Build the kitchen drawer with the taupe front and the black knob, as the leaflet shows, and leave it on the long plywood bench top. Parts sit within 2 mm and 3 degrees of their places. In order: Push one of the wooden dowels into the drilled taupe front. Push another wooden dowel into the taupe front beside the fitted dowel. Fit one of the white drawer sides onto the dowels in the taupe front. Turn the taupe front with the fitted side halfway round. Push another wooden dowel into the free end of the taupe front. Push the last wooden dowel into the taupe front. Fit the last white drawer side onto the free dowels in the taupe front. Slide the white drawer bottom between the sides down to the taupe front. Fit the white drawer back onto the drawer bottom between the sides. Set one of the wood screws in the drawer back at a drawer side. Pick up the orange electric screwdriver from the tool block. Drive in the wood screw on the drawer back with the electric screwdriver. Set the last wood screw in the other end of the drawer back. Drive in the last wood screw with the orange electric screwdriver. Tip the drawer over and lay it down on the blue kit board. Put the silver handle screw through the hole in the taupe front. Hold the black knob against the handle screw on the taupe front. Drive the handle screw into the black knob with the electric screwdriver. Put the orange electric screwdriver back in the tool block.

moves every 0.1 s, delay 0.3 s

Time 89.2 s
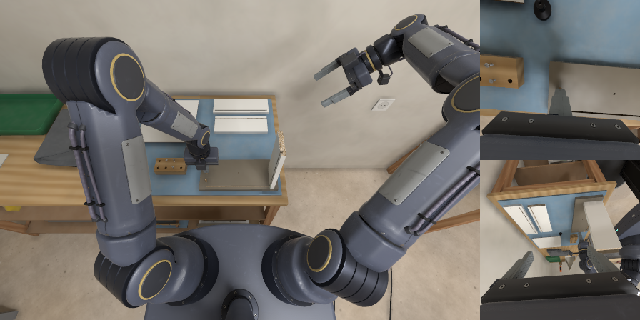C560 R561612375429570499501500400108e590554300 L468677338500600501600500500000e452548308 E500560

hold
R494496503500500501496 L499505499
R488496506 L498496500499499499500
R480510510500500503500 L494486505497494497500
R474526512500500504500 L490477509495487494500
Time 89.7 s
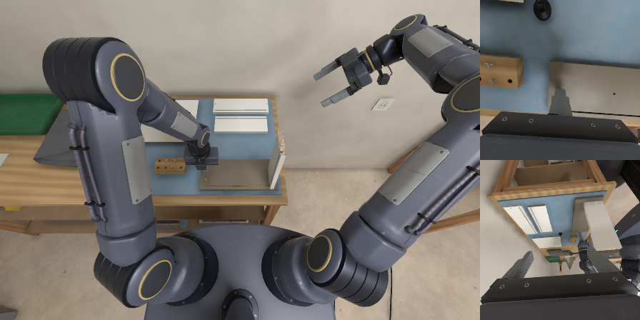C560 R561612375429570499501500400108e590554300 L468677339500600501600500501000e452548308 E500560

R472535514500500504500 L488474510493484493500
R472537515500501504500 L487474511493483493500
R472538515500501505500 L487475512493483493500
R473537514501500505500 L488476511493484493500
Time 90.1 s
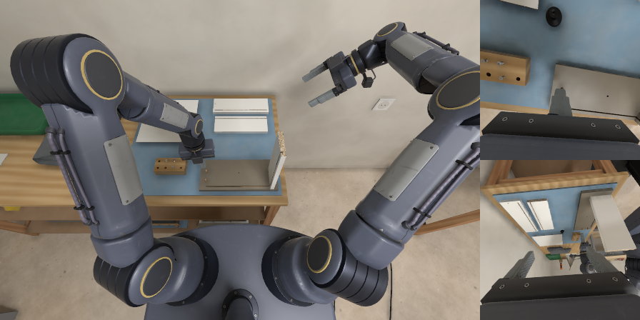C560 R552619380426567499501499400104e589557304 L465671341506600495599495513000e446547305 E500560

R473536515501500505500 L488476512493484493500
R472537515500500504500 L487475513494483493500
R473537514500500504500 L488476512494484493500
R473537515501500505500 L488475512493484493500
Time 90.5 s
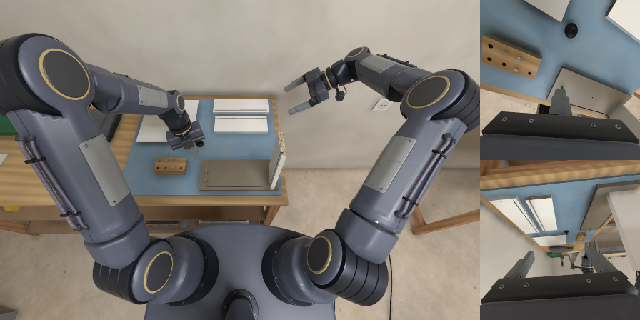C560 R540636386421561499501500400104e588567313 L460660346518598488592488538000e436545302 E500560

R473537515501501505500 L488475512493484493500
R472537515500501504500 L488475513493483493500
R473536515500500504500 L488475513493483494500
R474536514500500504500 L488475513493484494500
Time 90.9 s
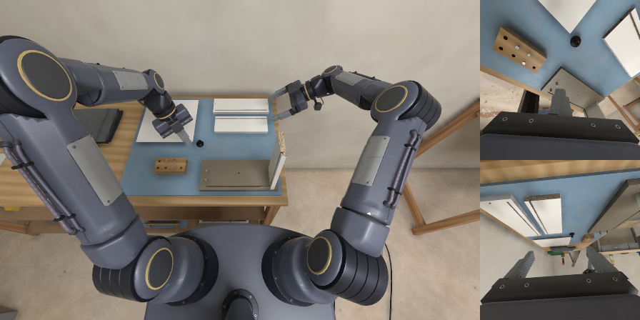C560 R529652393417556499501500400104e585580323 L455649352532594484578484560000e431545300 E500560

R482532509500500503500 L489475513493484493500
R491523504 L489475513493484493500
R498512500501501501500 L489475512494484493500
L488476513494484493500
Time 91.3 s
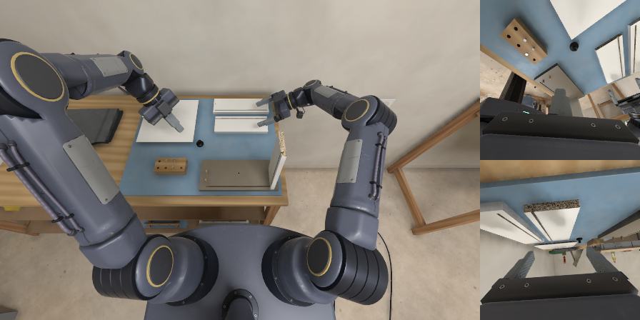C560 R517668399414551498501499400104e578598332 L450639358544588484559484579000e428546299 E500560

L487475514493483493500
L488475514493483493500
L488474514493483493500
L488475514494484493500
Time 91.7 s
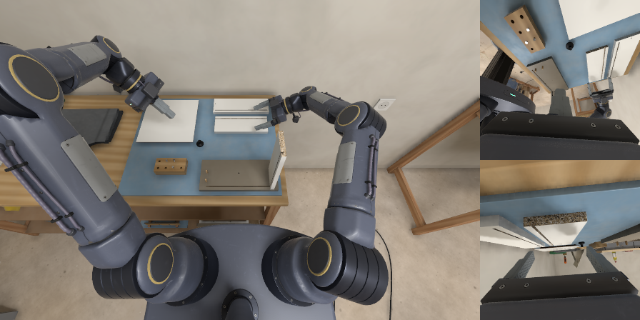C560 R516673400413549499501500400104e577604333 L444628364557582488537488592000e424548300 E500560

L488475514494484493500
L489476513494485494500
L493485508496490496500
hold
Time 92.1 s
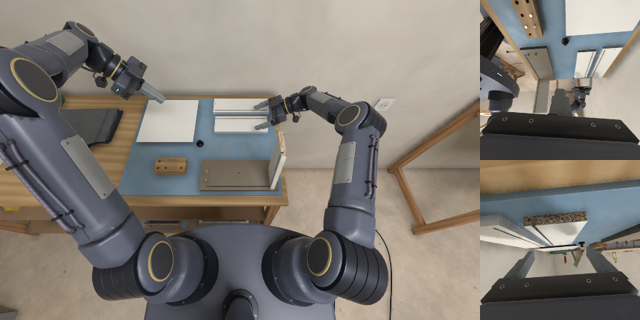C560 R516673400413550499501500400104e577604333 L439617370567574496511495599000e422550301 E500560

hold
hold
hold
hold
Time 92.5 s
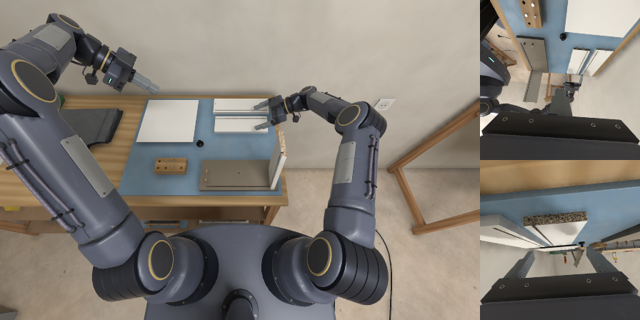C560 R516673400413550499501500400104e577604333 L436612373571571500499500600000e420551301 E500560

R501499499 L501499498
L502499498
R501499499
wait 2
R500509499
R500518499
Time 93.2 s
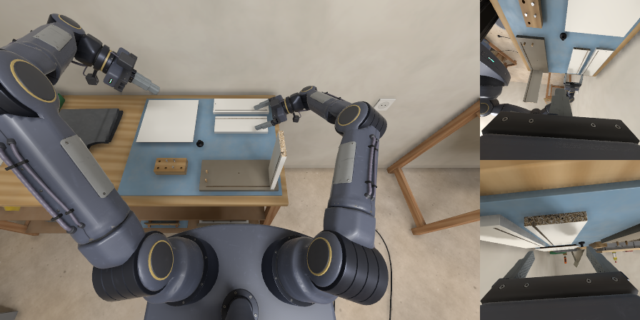C560 R517673400413550499501500400104e577604333 L437612373571571500500500600000e420550301 E500560

R500520499
R500516500
R500513499500500499500
R500511498
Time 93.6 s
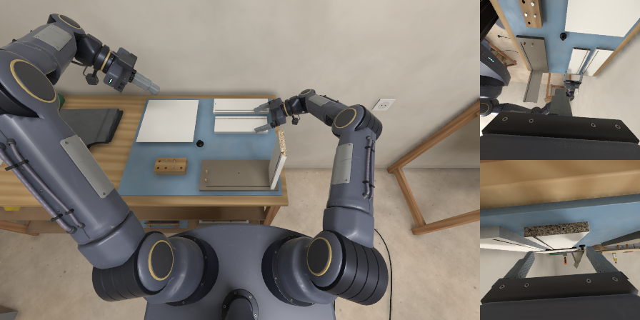C560 R517678400413550499501500400104e576607334 L437612373571571500500500600000e420550301 E500560

R500506499
hold
hold
R500499498500500500460
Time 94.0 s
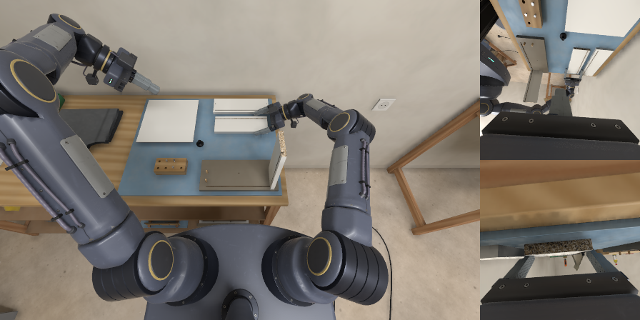C560 R516683400414550499501500400104e575612334 L437612373571571500500500600000e420550301 E500560

R500499498500500500460
R501499499501500500460
hold
hold
hold
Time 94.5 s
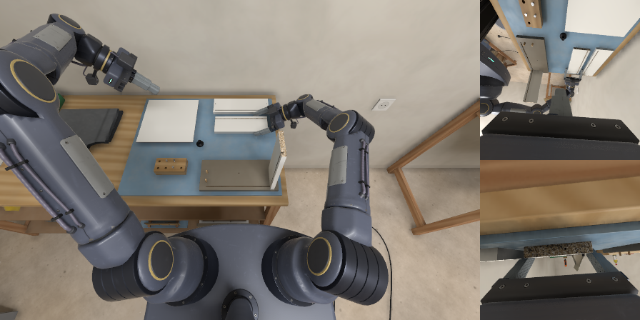C560 R516684400414550499501500400104e575612334 L437612373571571500500500600000e420550301 E500560

R500499499500500500460
R500499499500500500490
R500499499500500500490
R500499499500500500490
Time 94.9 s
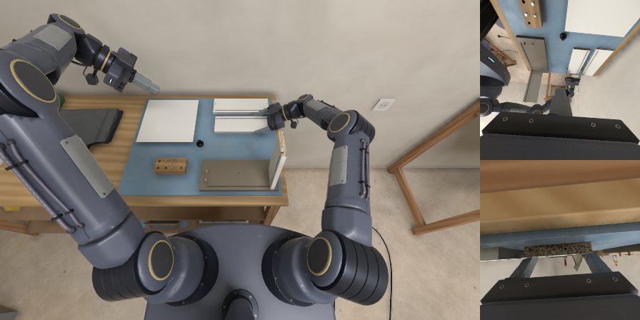C560 R517684400414550499501500400090e575612334 L437612373571571500500500600000e420550301 E500560

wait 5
R500480499
R500462498
R498457496503498501500
R495466492505494501500
R492476488509490501500
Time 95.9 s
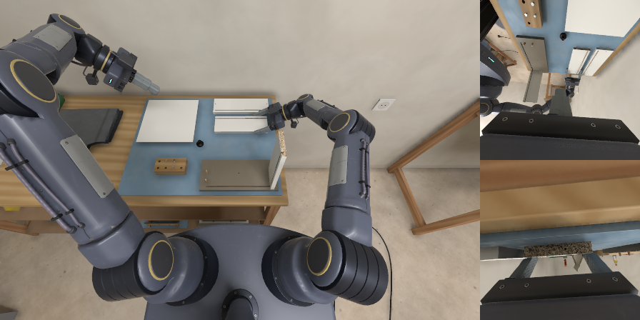C561 R517681400414551499501500400090e576610334 L437612373571571500500500600000e420550301 E500560

R490482485512488501500
R490487483513487501500
R490488483514487501500
R490488483514486501500
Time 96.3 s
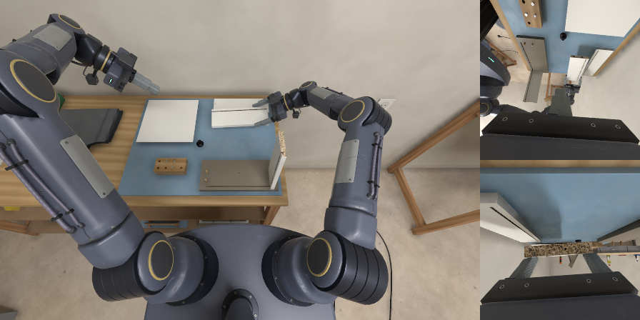C560 R515667398414551496509508401090e577598332 L437612373571571500500500600000e420550301 E500560

R491488483513487501500
R490488483513486501500
R490488483513487501500
R490488483513487500500
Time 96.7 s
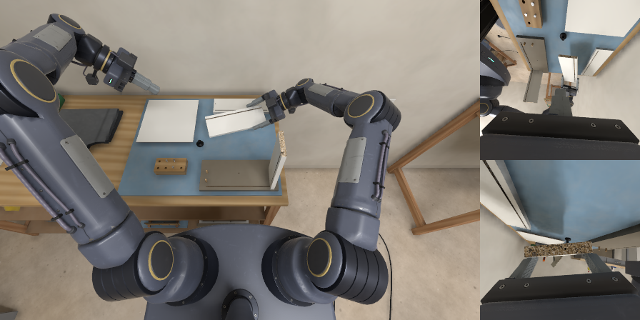C560 R510662391415552490528527408090e578593331 L437612373571571500500500600000e420550301 E500560

R490488483513486501500
R490488484513486501500
R491488484513487501500
R490487483513487501500
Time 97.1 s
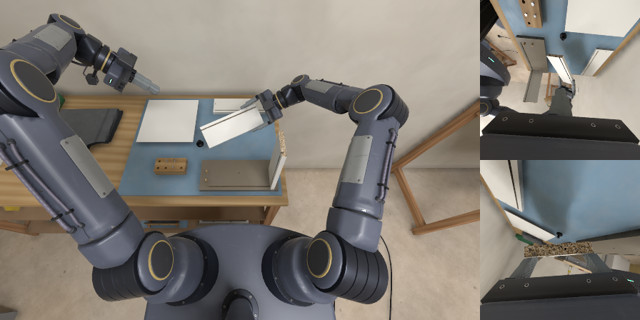C560 R506658384418555484545544423090e578587329 L437612373571571500500500600000e420550301 E500560

R490488483513487501500
R491489484513487501500e501492496
R491489484513487501500e501492496
R491488484513486501500e499491496
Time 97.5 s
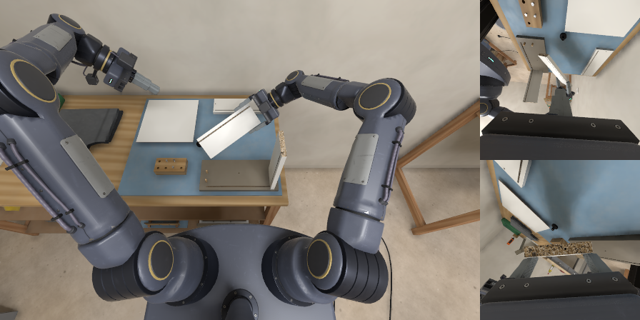C560 R502653377421558478558558443090e577582327 L437612373571571500500500600000e420550301 E500560

R491488484512487501500e497490496
R491488484513487501500e497489495
R490489484513486500500e497489495
R490489484513487500500e497490495
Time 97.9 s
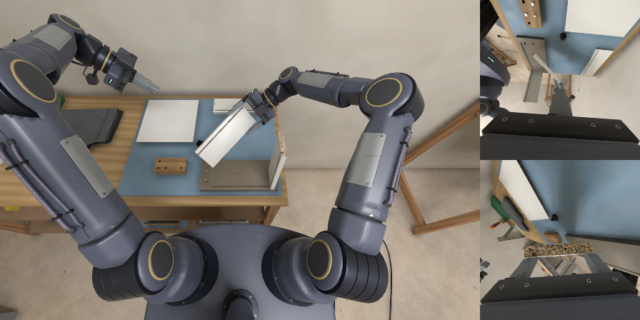C560 R497649371426562475567567469090e577577325 L437612373571571500500500600000e420550301 E500560

R491489484513487501500e498490495
R491488484513487501500e498490494
R491488485513486501500e497490495
R491489485512487501500e497491495
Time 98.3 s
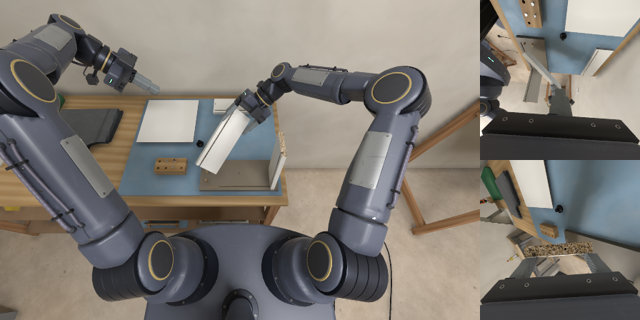C560 R493644365431568474571571496089e576571322 L437612373571571500500500600000e421550301 E500560

R491488485513487501500e497490494
R491488484513487500500e497490493
R491488484513486500500
R491489485513487501500
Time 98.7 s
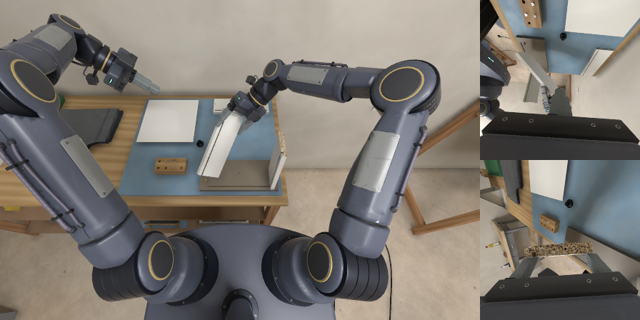C560 R489640358436572474568569524089e575566320 L437612373571571500500500600000e421550301 E500560

R490489485513487501500
R491488485513487500500
R491488485513486500500
R490488485513486501500
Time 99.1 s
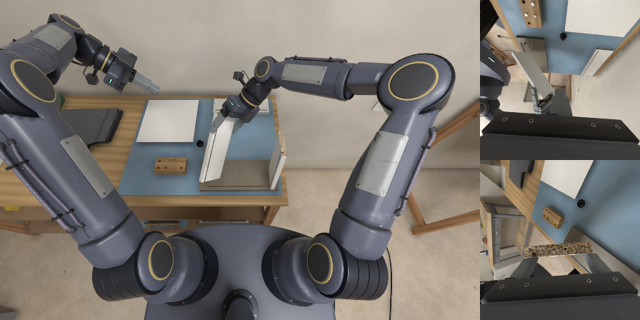C560 R485635352441577477560562551089e574561316 L437612373571571500500500600000e421550301 E500560

R490488486513487501500
R491488485513487500500
R491488485513486500500
R490488485513486501500
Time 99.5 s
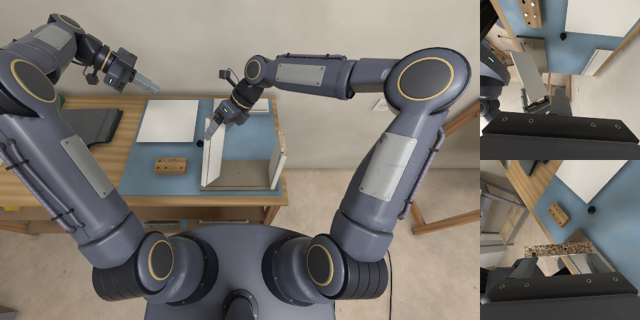C560 R481631346445581481548549573089e572557313 L437612373571571500500500600000e421550301 E500560

R490488485513487501500
R491488486514487500500
R491488485514486500500
R490488485513487500500
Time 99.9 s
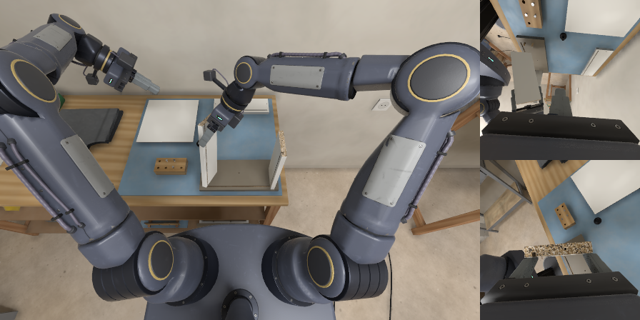C560 R476626341448584487531533589089e571552309 L437612373571571500500500600000e421550301 E500560

R490489486512487501500
R492491488511489501500
R495496490509491500500
R497502494505495500500
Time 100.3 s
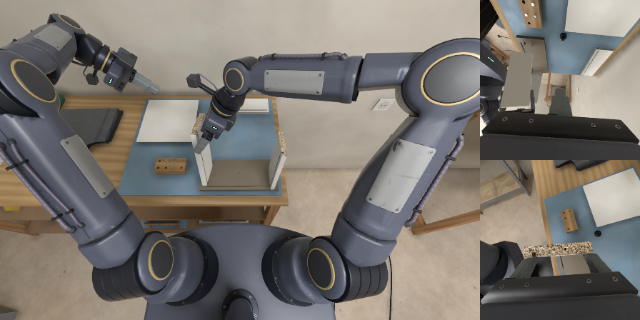C560 R472622335450586494513514598089e569548305 L437612373571571500500500600000e421550301 E500560

R499506497502498500500
R501509498501499500500
R501509498
R501510499
